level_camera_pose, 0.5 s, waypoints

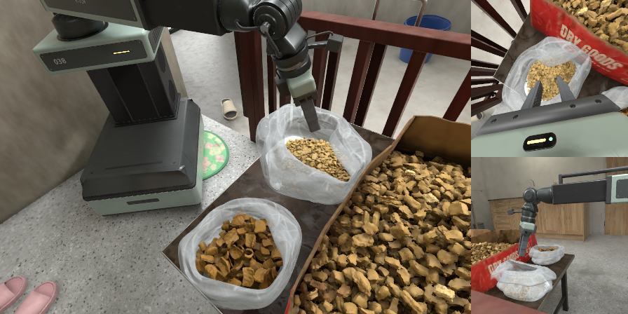R 132 407 489, 31 95 2, 5 0 -100, 36. Camera 582, -9 72 69, 99 12 0
R533602372531595502505500400036

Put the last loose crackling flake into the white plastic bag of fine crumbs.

R533595372530595502505500400036
